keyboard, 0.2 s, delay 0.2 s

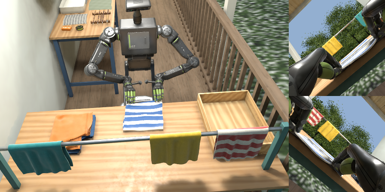R -122 1298 1409, 8 58 -81, 21 -81 -55, 0, tips 15 45 123, 22 50 126, 4 49 126, -13 47 121, -27 49 109. L 50 1297 1422, -1 59 -81, 14 80 58, 0, tips 13 -39 125, 21 -50 126, 2 -49 126, -12 -46 122, -28 -48 109. Base. Camera 2119, -2 66 75, 100 3 0

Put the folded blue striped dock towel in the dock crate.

R> r18 s11 i2 L> a1 r18 s11 i2
